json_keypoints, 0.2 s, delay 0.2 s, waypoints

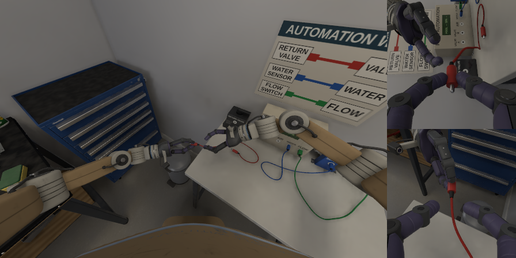R 421 -59 131, 14 80 -58, 98 -18 0, 28, tips 0 -23 146, 0 22 146. L 428 9 104, 24 -97 -1, -1 1 -100, 8, tips 0 13 146, 0 -11 146. Base. Head 0 49. Camera 96 0 591, 66 0 -75, 0 -100 0
{"right": {"points": [403.3, -155.9, 199.6, 397.0, -55.1, 130.5, 444.1, -63.5, 130.5], "thumb": [0.0, -22.5, 146.2], "index": [0.0, 21.9, 146.5]}, "left": {"points": [399.8, 125.1, 105.4, 428.3, 8.6, 90.5, 428.5, 8.4, 118.5], "thumb": [0.0, 13.2, 145.8], "index": [0.0, -11.5, 145.9]}, "base": [0.0, 0.0, 0.000], "head": [0.000, 0.849]}

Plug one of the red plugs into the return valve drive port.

{"right": {"points": [409.5, -128.1, 185.2, 403.9, -27.6, 115.7, 450.4, -36.2, 115.7], "thumb": [0.0, -22.1, 146.3], "index": [0.0, 22.0, 146.4]}, "left": {"points": [399.9, 125.0, 105.3, 428.7, 8.6, 94.3, 428.9, 8.4, 114.3], "thumb": [0.0, 1.2, 140.7], "index": [0.0, 4.7, 138.8]}, "base": [-0.1, -0.3, 0.000]}
